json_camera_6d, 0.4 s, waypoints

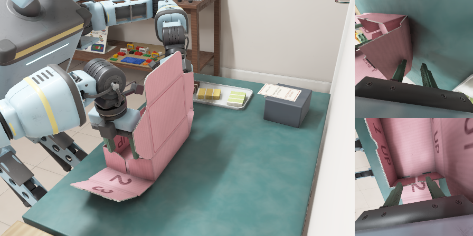R -132 78 829, 9 77 63, 91 19 -37, 61. L 10 -62 1041, 11 96 -25, 63 13 77, 38. Base. Camera 583, -5 -84 -54
{"right": {"position": [-0.132, 0.078, 0.829], "rotation": [0.402, -0.611, 0.682, 0.911, 0.191, -0.366], "gripper": 0.061}, "left": {"position": [0.010, -0.062, 1.041], "rotation": [-0.772, 0.237, 0.590, 0.627, 0.128, 0.768], "gripper": 0.038}, "base": [0.000, 0.000, 0.000]}

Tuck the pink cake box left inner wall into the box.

{"right": {"position": [-0.131, 0.087, 0.833], "rotation": [0.404, -0.607, 0.684, 0.910, 0.188, -0.370], "gripper": 0.061}, "left": {"position": [-0.014, -0.041, 0.988], "rotation": [-0.770, 0.239, 0.592, 0.636, 0.199, 0.746], "gripper": 0.038}, "base": [0.000, 0.000, 0.000]}
